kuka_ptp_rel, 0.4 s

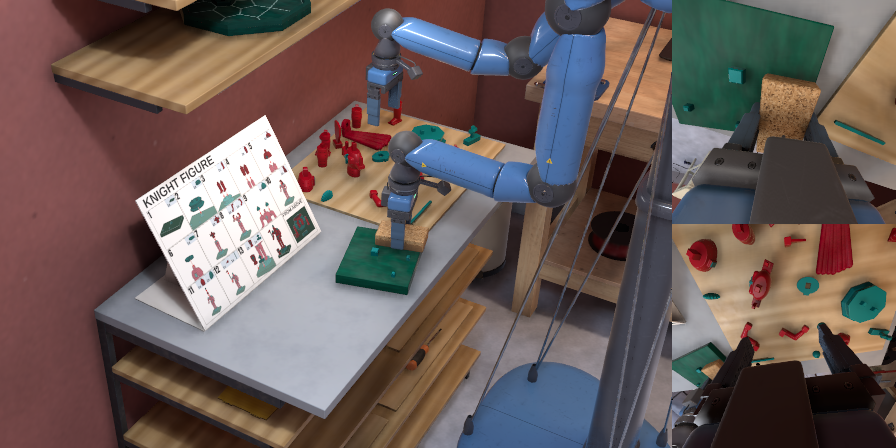R joints -19 31 74 0 -106 19, 583 -39 1046, 0 0 -100, 0 -100 0, 94. L joints 1 -6 100 0 -93 15, 395 218 904, 1 0 -100, 26 -97 0, 61. Torso joints 845. Base. Camera -387 1835 2170, 42 -71 -57, -86 -51 1

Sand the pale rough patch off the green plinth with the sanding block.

R: PTP_REL {A1 -0.07, A2 -0.78, A3 1.77, A4 -0.03, A5 -0.74, A6 0.06}
L: PTP_REL {A1 -0.56, A2 -4.70, A3 4.84, A4 -0.05, A5 0.10, A6 0.56}
L: GRIP(50.8)
SET_base({forward 0.5, left 0.0, turn_left 0.00})
